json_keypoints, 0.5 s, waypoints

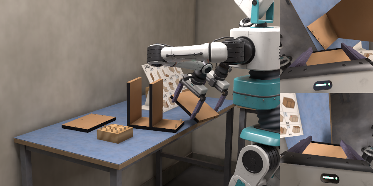R 419 -74 97, 47 -2 -88, -89 0 -47, 128. L 418 109 98, 47 2 -88, 88 0 47, 128. Base. Camera -922 1629 605, 72 -66 -21, -67 -74 0
{"right": {"points": [363.4, -72.2, 203.6, 484.6, -74.5, 131.8, 353.9, -74.5, 63.1]}, "left": {"points": [361.8, 107.4, 203.9, 483.3, 109.4, 132.5, 352.6, 109.4, 63.2]}, "base": [0.0, 0.0, 0.000]}

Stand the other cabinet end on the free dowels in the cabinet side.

{"right": {"points": [360.9, -62.9, 207.3, 482.6, -57.0, 136.5, 352.4, -58.7, 66.7]}, "left": {"points": [361.1, 97.3, 207.6, 482.8, 92.8, 136.6, 352.4, 93.8, 66.9]}, "base": [-81.4, -10.5, 0.246]}
